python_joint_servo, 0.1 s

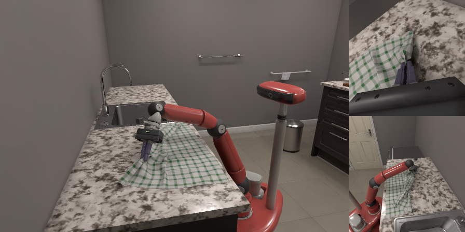R joints 69 17 40 58 21 79 -45, 540 -261 951, 66 19 -73, 24 -97 -4, 4. Torso joints 183. Camera 1134 317 1415, -77 -54 -33, -57 82 -3
arm.servo_j([1.199, 0.301, 0.694, 1.013, 0.364, 1.380, -0.781])
arm.gripper.move(0.004)
torso.move(0.183)

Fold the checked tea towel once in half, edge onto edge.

arm.servo_j([1.202, 0.290, 0.698, 0.992, 0.382, 1.405, -0.772])
arm.gripper.move(0.005)
